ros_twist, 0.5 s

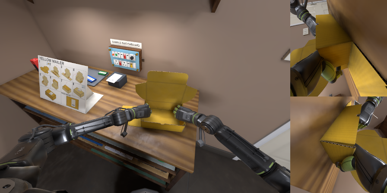R 568 -116 31, 78 -8 -62, 7 100 -3, 8, tips 13 41 124, 21 64 124, 5 64 125, -12 65 121, -27 65 109. L 556 110 37, 86 8 -50, -9 100 1, 0, tips 17 -36 105, 19 -51 108, 6 -45 62, -10 -43 56, -22 -42 51. Base. Head 12 43. Camera 98 17 587, 71 15 -69, 20 -98 0

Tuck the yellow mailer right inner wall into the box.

right_twist: {linear: {x: -0.002, y: 0.000, z: -0.002}, angular: {x: 0.01, y: -0.05, z: 0.01}}
right_gripper: {position: 0.000}
right_thumb: {thumb_x: 0.000, thumb_y: 0.000, thumb_z: 0.000}
right_index: {index_x: 0.000, index_y: 0.000, index_z: 0.000}
right_middle: {middle_x: 0.000, middle_y: 0.000, middle_z: 0.000}
right_ring: {ring_x: 0.000, ring_y: 0.000, ring_z: 0.000}
right_little: {little_x: 0.000, little_y: 0.000, little_z: 0.000}
left_twist: {linear: {x: 0.000, y: 0.000, z: 0.000}, angular: {x: 0.00, y: 0.00, z: 0.00}}
left_gripper: {position: 0.000}
left_thumb: {thumb_x: 0.000, thumb_y: 0.000, thumb_z: 0.000}
left_index: {index_x: 0.000, index_y: 0.000, index_z: 0.000}
left_middle: {middle_x: 0.000, middle_y: 0.000, middle_z: 0.000}
left_ring: {ring_x: 0.000, ring_y: 0.000, ring_z: 0.000}
left_little: {little_x: 0.000, little_y: 0.000, little_z: 0.000}
cmd_vel: {linear: {x: 0.000, y: 0.000}, angular: {z: 0.000}}
head: {pan: 0.00, tilt: 0.00}
